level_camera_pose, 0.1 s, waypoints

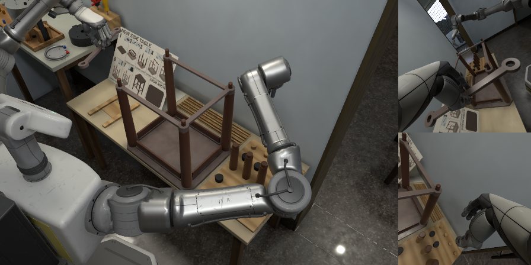R 222 798 878, 0 100 0, 24 0 97, 52, tips 13 16 134, 25 85 135, 7 85 135, -11 85 132. L -389 765 1167, 15 98 -8, -93 17 33, 13, tips 16 -33 134, 26 -62 136, 7 -62 135, -11 -61 132. Base. Camera 1218, 0 74 67, 100 0 0
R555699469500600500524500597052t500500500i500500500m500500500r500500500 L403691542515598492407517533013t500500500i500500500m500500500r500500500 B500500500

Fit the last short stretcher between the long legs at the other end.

Rt500501500i500499500m500501500 L426694536517598488418520554000t503474490i497515494m499506498r500506498
